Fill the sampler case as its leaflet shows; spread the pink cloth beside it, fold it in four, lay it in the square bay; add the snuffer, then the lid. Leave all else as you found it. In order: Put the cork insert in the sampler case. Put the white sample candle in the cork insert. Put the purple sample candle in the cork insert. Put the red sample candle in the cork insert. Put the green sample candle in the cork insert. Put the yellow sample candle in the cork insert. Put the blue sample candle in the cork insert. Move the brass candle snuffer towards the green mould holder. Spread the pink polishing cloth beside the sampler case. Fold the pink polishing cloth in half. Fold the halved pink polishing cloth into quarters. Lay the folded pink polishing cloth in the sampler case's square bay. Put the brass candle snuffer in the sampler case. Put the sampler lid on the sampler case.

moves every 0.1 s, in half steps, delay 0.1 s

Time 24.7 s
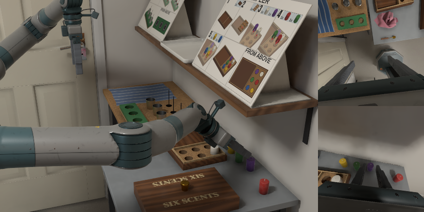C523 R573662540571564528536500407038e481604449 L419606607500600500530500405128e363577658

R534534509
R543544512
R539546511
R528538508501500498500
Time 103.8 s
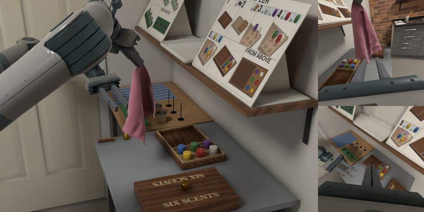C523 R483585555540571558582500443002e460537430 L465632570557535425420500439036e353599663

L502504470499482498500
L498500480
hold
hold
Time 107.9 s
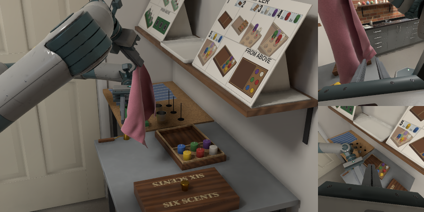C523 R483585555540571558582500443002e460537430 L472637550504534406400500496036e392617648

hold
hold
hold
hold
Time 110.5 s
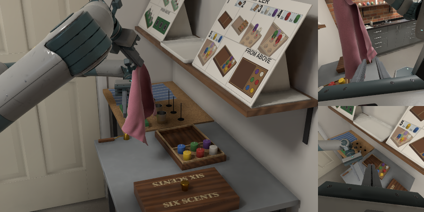C523 R483585555540571558582500443002e460537430 L474634557504534406400500496036e390616649

hold
hold
hold
hold
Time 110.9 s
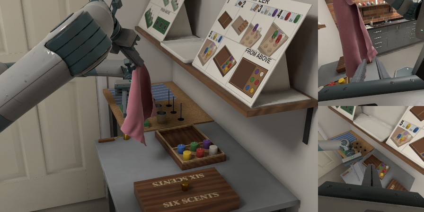C523 R483585555540571558582500443002e460537430 L474634557504534406400500496036e390616649

hold
hold
hold
hold
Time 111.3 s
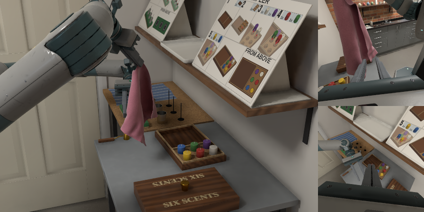C523 R483585555540571558582500443002e460537430 L474634557504534406400500496036e390616649

hold
hold
hold
hold
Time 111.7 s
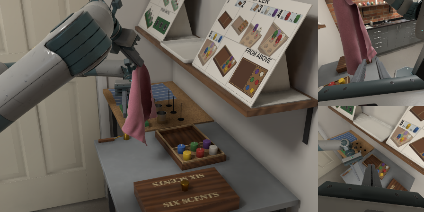C523 R483585555540571558582500443002e460537430 L474634557504534406400500496036e390616649

hold
hold
hold
hold
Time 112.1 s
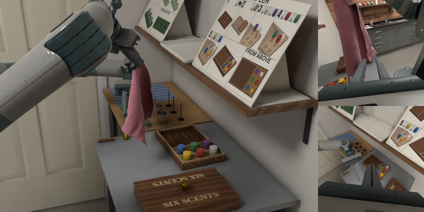C523 R483585555540571558582500443002e460537430 L474634557504534406400500496036e390616649

hold
hold
hold
L499502490
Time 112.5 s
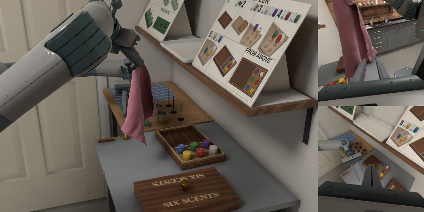C523 R483585555540571558582500443002e460537430 L474634557504534406400500496036e390616649

L498506480e512502492
L500508471e514500492
L501508468
L501508468
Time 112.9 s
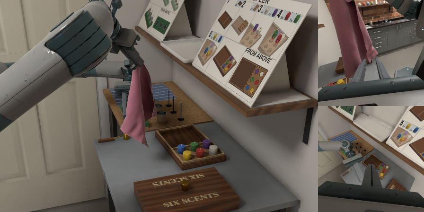C523 R483585555540571558582500443002e460537430 L474635555504534406400500496036e391616648

L500508471
L499506477
hold
hold
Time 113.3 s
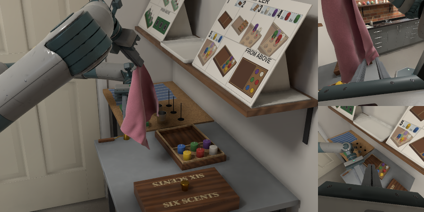C523 R483585555540571558582500443002e460537430 L474636551504534406400500496036e393617647

hold
hold
L501500496500500500464
L502500491
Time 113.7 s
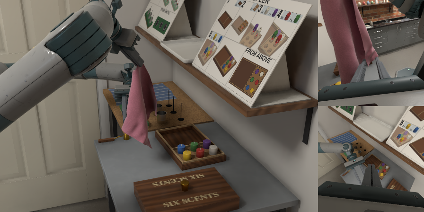C523 R483585555540571558582500443002e460537430 L474636550504534406400500496033e393617647

hold
hold
hold
L499498498
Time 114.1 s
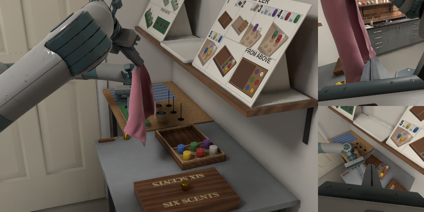C523 R483585555540571558582500443002e460537430 L475637549504534406400500496002e394617647

hold
hold
hold
R499498496500502500500 L498498499
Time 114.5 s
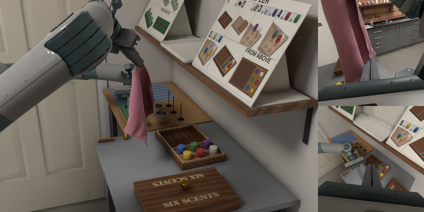C523 R483585555540571558582500443002e460537430 L475637549504534406400500496002e394617646

R498504492497512503500 L495494504506498500500
R497510489494526508500 L491488511513496500500
R493522483490546516500 L485480521525494501500
R491530476487564520500 L481472529536492502500
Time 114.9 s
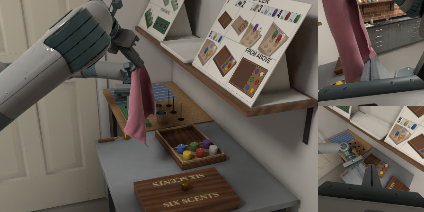C523 R483586554542572555579501439002e459536432 L474636550505536407400500495002e393616647

R487536470484578524500e461448593 L477468534543490504500e488404516
R485540465483584526500e461454601 L476466538547490505500e487396512
R485540463485588527500e465466600 L474466539548490507500e490398507
R485542463488588531500e476484593 L475464541548488507500e492402500
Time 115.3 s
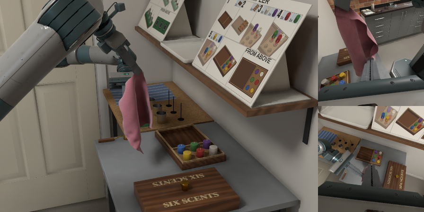C523 R481593550549583528545503411002e454528444 L471631556509557419401500489002e390603650

R487542462493588531500e484496580 L477464540548488507500e494406495
R487542462495586533500e495506566 L477464540548488507500
R485542463500586534500e503514551 L474464539548488508500
R483540465503586532500 L474464539548488508500
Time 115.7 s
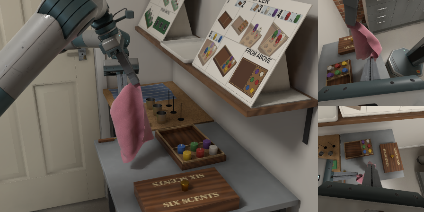C523 R480599545542590504504503400002e450526457 L467627562511575434401500483002e388587650

R483540465509586531500 L474464539547488511500
R483540465513586530500 L477464540547488511500
R485542465517586528500 L474464539547490511500
R485542465519586528500e524522470 L474466539548490513500
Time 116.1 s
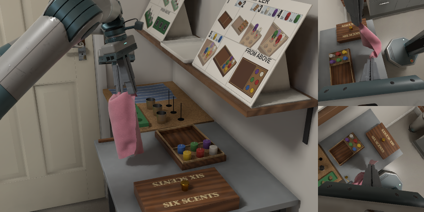C523 R477606540524597491457503410002e452529461 L464621569510589456403499477002e389574647

R485542465522586525500e523516458 L474464539548488513500
R486540467523584522500 L474464539546488513500
R487534470522576518500 L477466534541490511500
R491528476519562515500 L481472529534492509500
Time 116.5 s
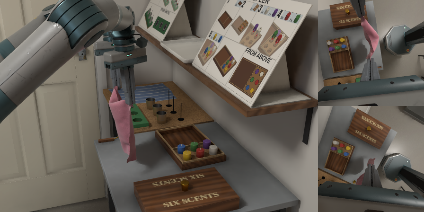C523 R475613534505600497417502445002e455531455 L459615576505599484405500470002e391563642

R495518483512542511500 L489482518523494506500e513464473
L493490511514496504500
R497502497503510503500
hold
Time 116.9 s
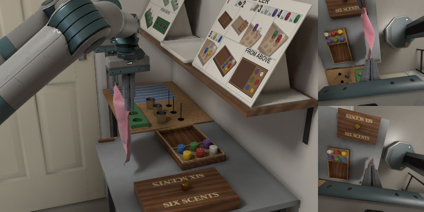C523 R475616531499600503406500466002e457532448 L458613579501600496406500467002e393556638

hold
hold
hold
hold
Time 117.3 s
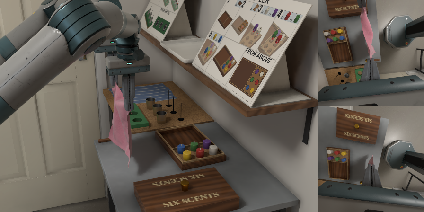C523 R474617531499600503406500467002e457533447 L457613580501600497406500467002e393555637

hold
hold
hold
hold
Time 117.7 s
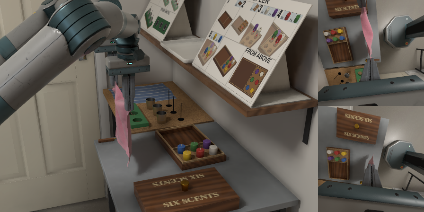C523 R474617531499600503406500467002e457533447 L457613579501600497406500467002e393555637

hold
hold
hold
hold
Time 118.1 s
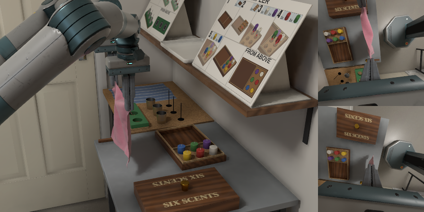C523 R474617531499600503406500467002e457533447 L457613579501600497406500467002e393555637

hold
hold
hold
hold
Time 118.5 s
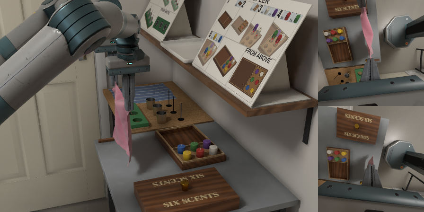C523 R474617531499600503406500467002e457533447 L457613579501600497406500467002e393555637

hold
hold
hold
hold
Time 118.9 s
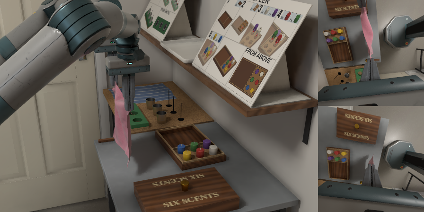C523 R474617531499600503406500467002e457533447 L457613579501600497406500467002e393555637

hold
hold
hold
hold
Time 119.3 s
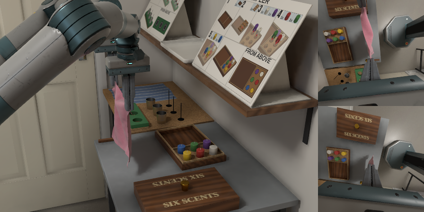C523 R474617531499600503406500467002e457533447 L457613579501600497406500467002e393555637

hold
hold
hold
R480504489 L479504492499500502500
R457512482499500504500 L456510484
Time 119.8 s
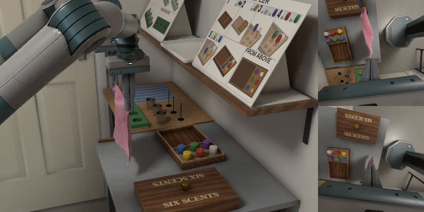C523 R474617531499600503406500467002e457533447 L457613579501600497406500467002e393555637

R429522471498500507500e492492481 L426520476498500507500
R406528464497502509500 L405528468497500509500
R392534459497500509500 L391534464495500512500e471508521
R389534456497500511500 L387534463495500512500
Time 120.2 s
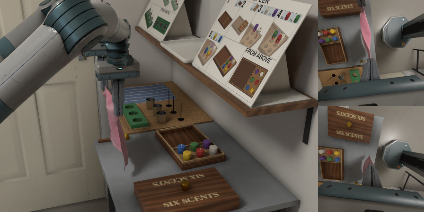C523 R466620528496600502406497467002e456531445 L448616577499600496406497467002e390556640

R398532459497500511500 L395532464495500512500
R412528464497500509500 L410526471497500509500
R440518474 L439518478
R464510486 L465510488
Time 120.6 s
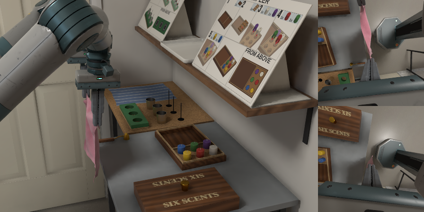C523 R448626521491600500406491467002e455530441 L430622571493600494406491467002e385557643

L483504493
hold
R497500497501500502500
L497498497501500502500
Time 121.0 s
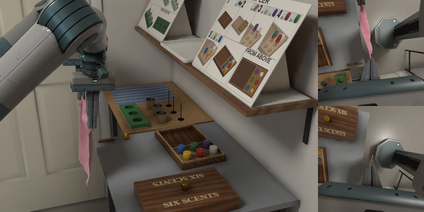C523 R445627520490599500406490467002e455529441 L427623570492599493406490467002e384558644

hold
hold
hold
hold
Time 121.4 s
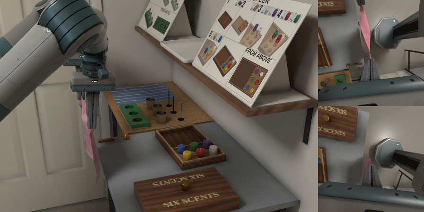C523 R445627520489599500406490467002e455530440 L427623570491599493406489467002e384558644

hold
hold
hold
hold
